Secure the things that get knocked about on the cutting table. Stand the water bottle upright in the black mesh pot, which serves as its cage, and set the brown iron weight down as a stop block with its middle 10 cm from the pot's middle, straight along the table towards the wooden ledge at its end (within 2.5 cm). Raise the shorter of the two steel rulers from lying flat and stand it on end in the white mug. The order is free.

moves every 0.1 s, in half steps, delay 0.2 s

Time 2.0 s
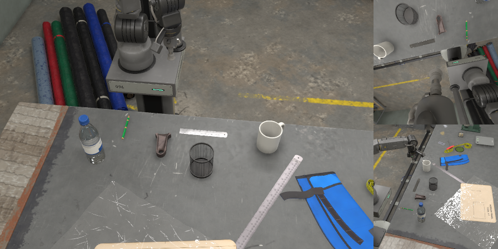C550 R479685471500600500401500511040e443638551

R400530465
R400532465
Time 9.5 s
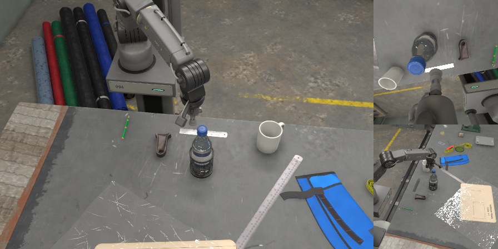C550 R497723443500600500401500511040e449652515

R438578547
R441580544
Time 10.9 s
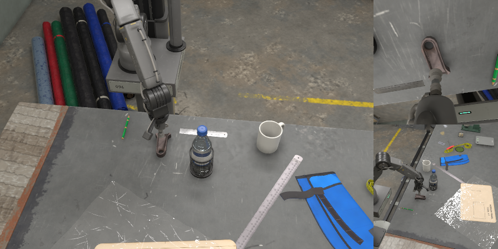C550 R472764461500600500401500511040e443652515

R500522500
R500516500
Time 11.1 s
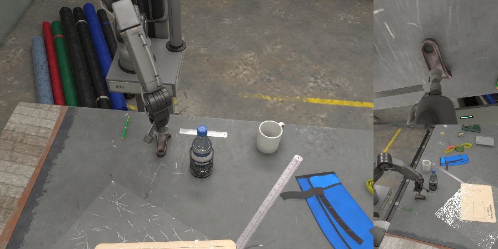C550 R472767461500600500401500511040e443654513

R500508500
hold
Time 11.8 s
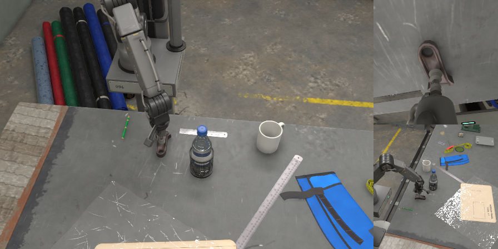C550 R472770461500600500401500511000e444655511

R517444467
R527444447
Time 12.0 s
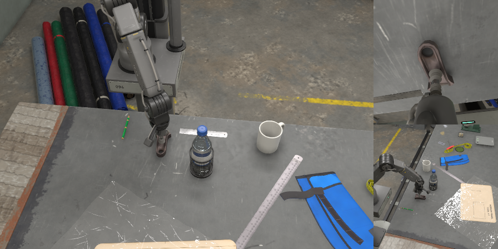C550 R472767460500600500401500511000e443653513

R535466432
R537494431
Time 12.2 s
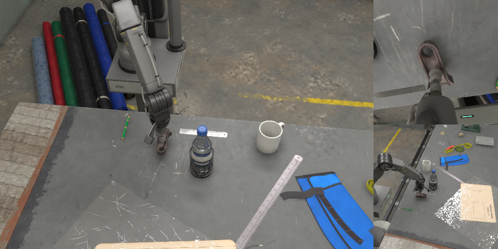C550 R475761456500600500401500511000e444654513

R530520442
R522534457
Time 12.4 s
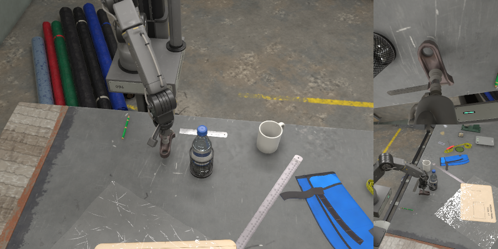C550 R479759448500600500401500511000e446658508

R513538475
R506536487
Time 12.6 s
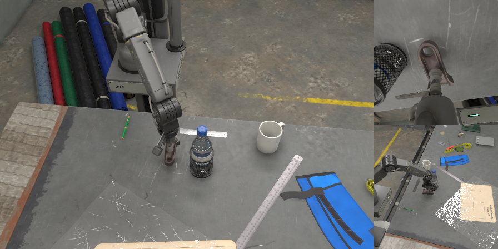C550 R482762443500600501401500511000e448663503

R503526495e499518484
R501520497500500500530
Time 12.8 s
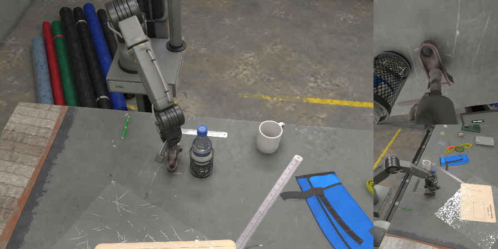C550 R483766440500600500401500511000e449665501

hold
R501502502
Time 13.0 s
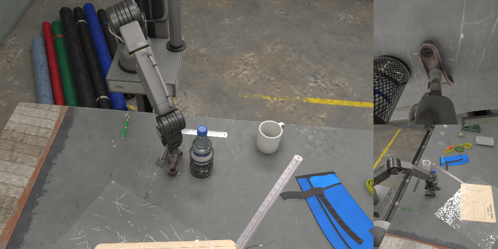C550 R483769440500600500401500511000e449667499

hold
hold
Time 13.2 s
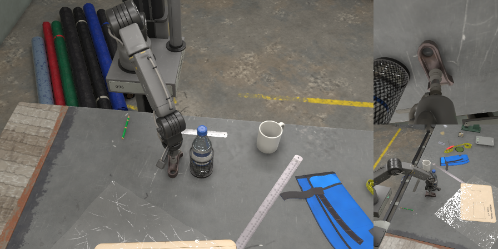C550 R483770440500600500401500511000e449667499

hold
hold
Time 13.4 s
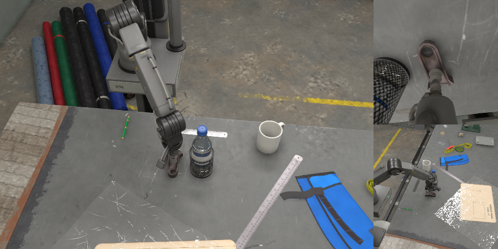C550 R483770440500600500401500511040e449667499

hold
R499478504
R502458514
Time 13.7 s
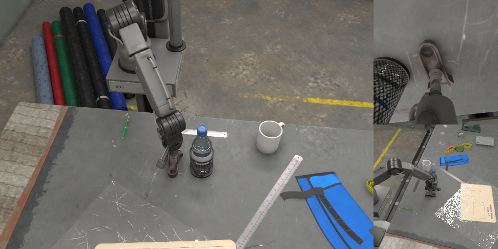C550 R483770440500600500401500511040e449667499

R514454544
R525460572
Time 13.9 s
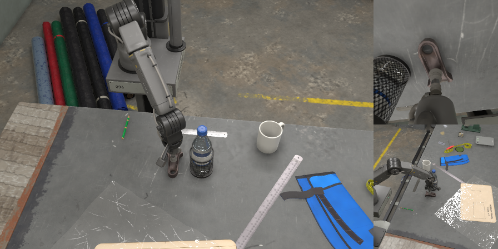C550 R484766441500600500401500511040e448664502

R535476590
R543494593
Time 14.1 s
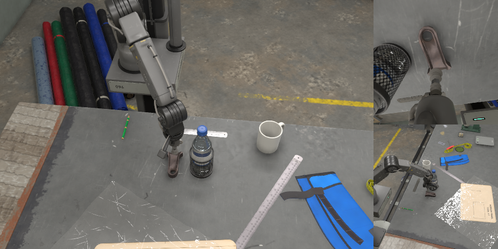C550 R486761449500600500401500511040e449659508

R561500583
R579496569
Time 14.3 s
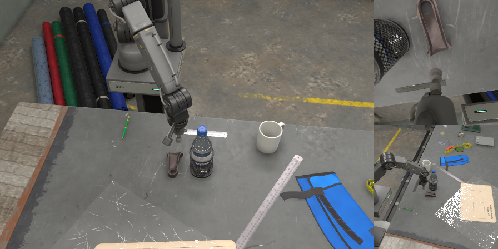C550 R491760460500600500401500511040e451654513

R593492548
R598492531
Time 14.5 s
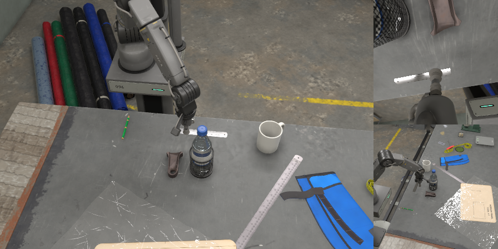C550 R499760468500600500401500511040e455653516

R588510520
R569528513
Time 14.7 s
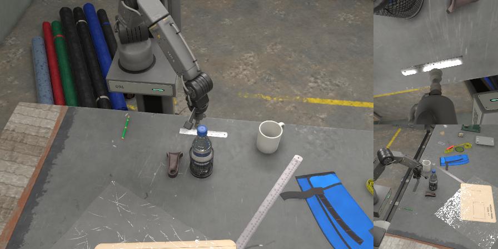C550 R510759471500600500401500511040e460654516

R542534507
R518532503
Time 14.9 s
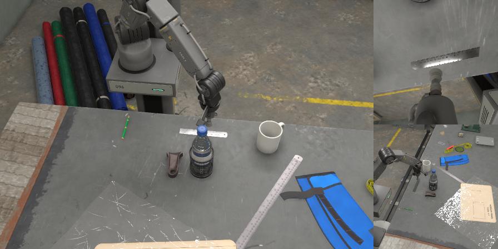C550 R518762473499600500401499511040e465657515

R504520501
hold
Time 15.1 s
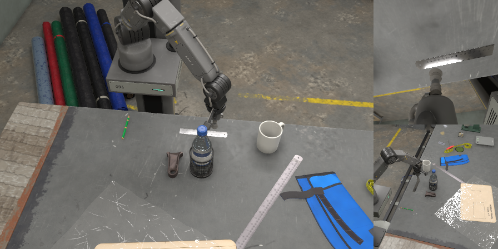C550 R520765474500600500401500511040e467659513

hold
hold
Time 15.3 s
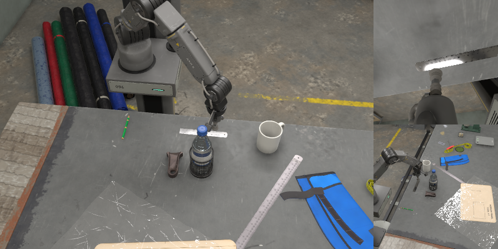C550 R521766474500600500401500511040e468660513

hold
R498514501
R497530499e503514484
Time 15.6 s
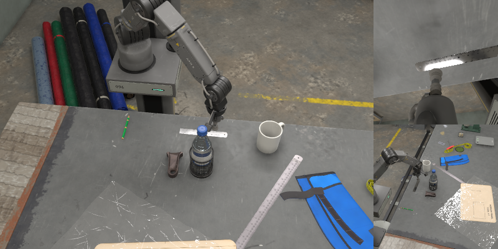C550 R520766474500600500401500511040e467660513

R499534498e505518484
R500530500500500500460e506516487
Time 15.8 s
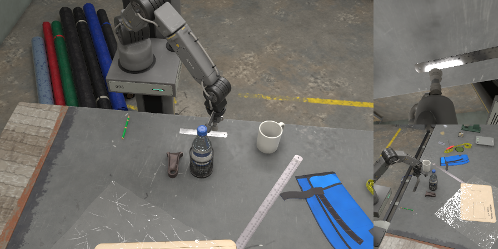C550 R520770474500600500401500511040e468661511

R501522502
R500516500
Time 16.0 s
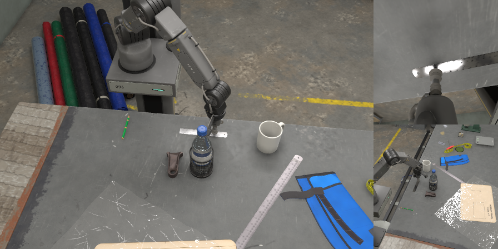C550 R520773474500600500401500511040e469663510

hold
R500502500
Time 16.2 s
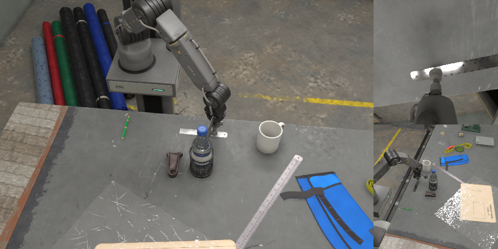C550 R520775474500600500401500511000e469664509

hold
hold
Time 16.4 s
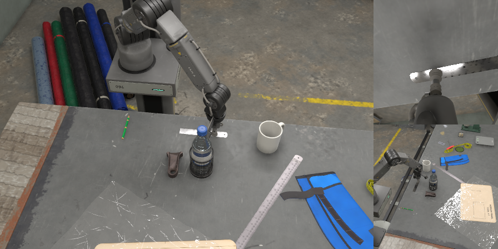C550 R520775474500600500401500511000e469664509

hold
hold
R504478499499500498500
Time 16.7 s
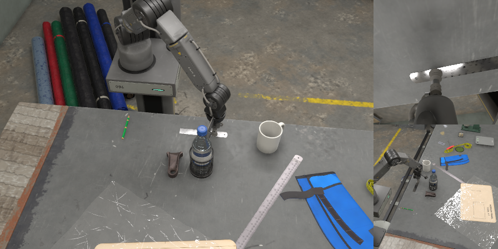C550 R520775474500600500401500511000e469664509

R508454498498502494500
R518432490493504485500
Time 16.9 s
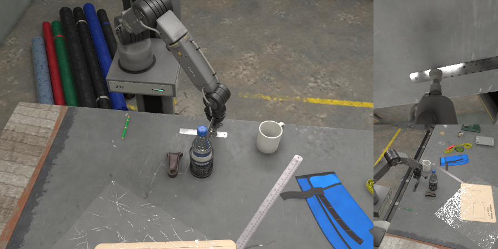C550 R521773473500600500401500511000e469663510

R531418484491506478500
R544412481489508472500
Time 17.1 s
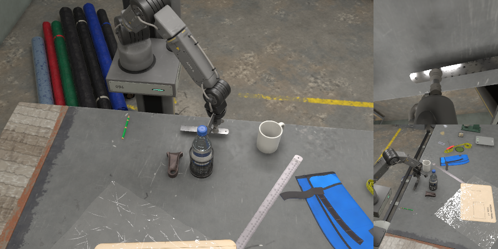C550 R522766473506600498401506513000e466659512

R551416477488510468500
R553424476488510468500
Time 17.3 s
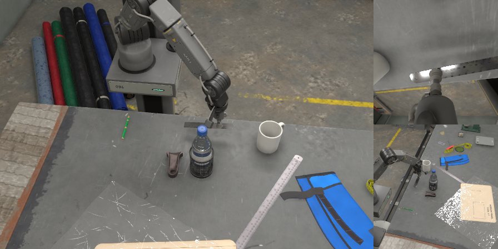C550 R527756471516599493403517515000e463655516

R553432476487508466500
R552438479487508466500
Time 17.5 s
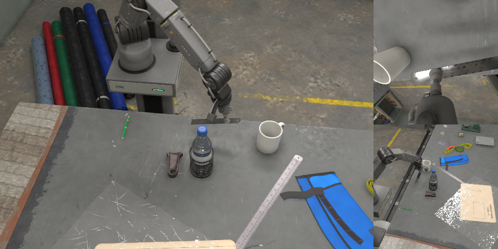C550 R533748468527595488406529518000e461653518

R548442480487510466500
R544448481485510467500
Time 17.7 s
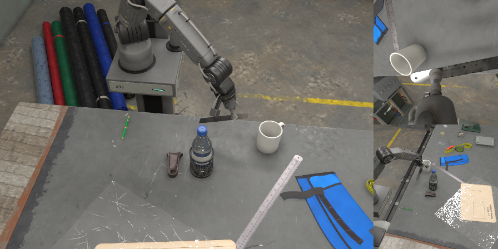C550 R539740466539590483411542519000e459652519

R541450483485510467500
R537452486487510466500
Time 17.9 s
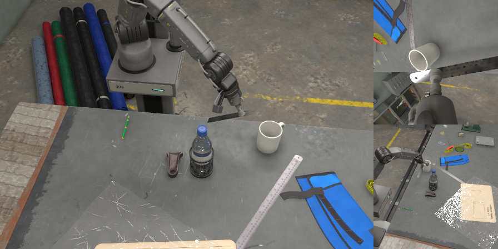C550 R544734464549584476418554520000e458651521

R536454486487508466500
R534456487487508466500
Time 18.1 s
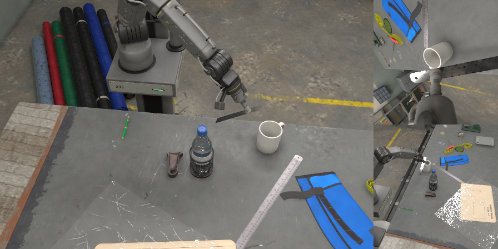C550 R548729462559575470427565520000e457650521

R532458490487510466500
R532460490487510466500
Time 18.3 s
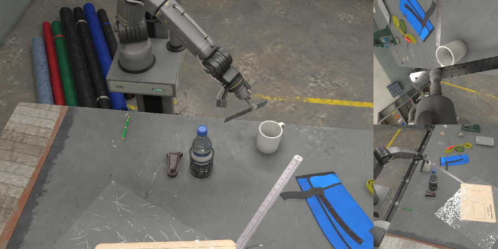C550 R552724461567566465436575519000e455650521

R533462491485510467500
R533464491485508467500
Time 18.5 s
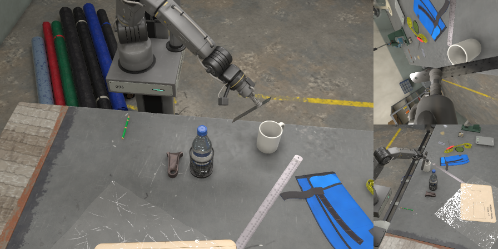C550 R556719460573555459447583518000e454650520

R535466493487508466500e507512483
R537472490487510466500
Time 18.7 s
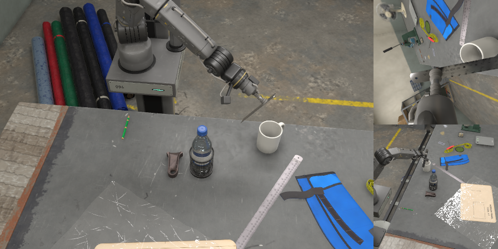C550 R560715459578543454459590514000e454651518

R540478493487510466500
R540488493488508470500
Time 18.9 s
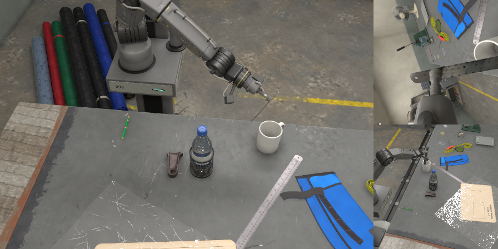C550 R564712458581530449472595511000e456653516

R535500493489506474500
R524512496492506482500
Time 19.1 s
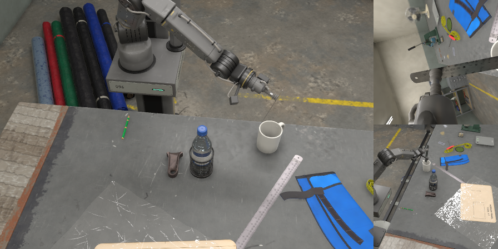C550 R568710457582518446483598508000e459656513

R510520499494504487500
R503514501
